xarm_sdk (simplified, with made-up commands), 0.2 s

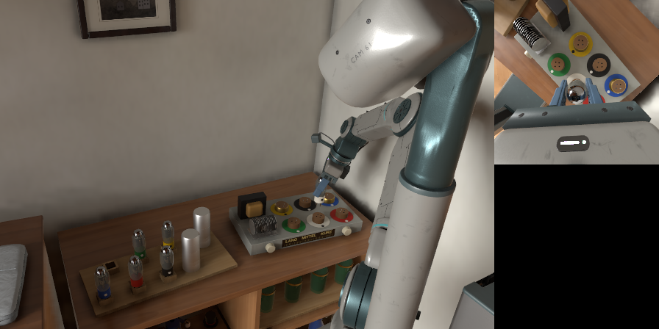R 601 -307 153, 26 26 -93, 69 -72 0, 35. Base. Camera -322 501 921, 74 -44 -50, -50 -87 3
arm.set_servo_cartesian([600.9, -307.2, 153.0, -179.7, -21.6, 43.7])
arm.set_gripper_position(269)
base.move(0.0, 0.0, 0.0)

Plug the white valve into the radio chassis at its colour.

arm.set_servo_cartesian([600.6, -307.6, 150.1, -179.9, -21.5, 43.6])
arm.set_gripper_position(10)
base.move(-0.1, 0.0, 0.0)
